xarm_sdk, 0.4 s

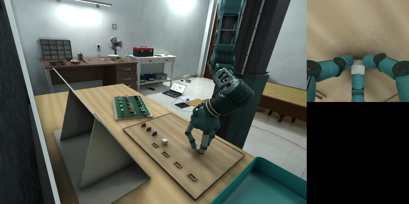R 317 236 32, 0 0 -100, -50 86 0, 16, tips 0 -16 152, 14 8 152, -14 8 152. Base. Camera 681 582 400, -40 -83 -39, -91 41 7
arm.set_servo_cartesian([317.3, 236.1, 31.7, -179.8, 0.0, -149.7])
arm.set_gripper_position(94)
arm.move_thumb(0.0, -16.3, 152.0)
arm.move_index(14.5, 8.4, 152.3)
arm.move_middle(-14.1, 8.1, 152.0)
base.move(0.0, 0.0, 0.0)

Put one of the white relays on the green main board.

arm.set_servo_cartesian([317.5, 234.8, 45.7, -179.8, 0.0, -149.7])
arm.set_gripper_position(9)
arm.move_thumb(0.0, -3.3, 146.0)
arm.move_index(-2.5, -1.6, 142.3)
arm.move_middle(3.0, -0.9, 143.0)
